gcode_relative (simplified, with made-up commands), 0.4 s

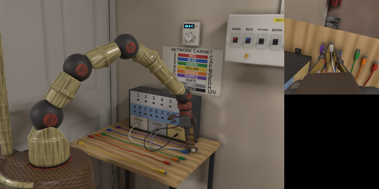R 628 -379 27, 3 -16 -99, -98 -17 0, 13. Camera -710 -880 678, 83 49 -25, 51 -86 1

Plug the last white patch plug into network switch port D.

G91 G1 X-46.5 Y7.4 Z27.0 A0.0 B0.0 C4.6 S0.4
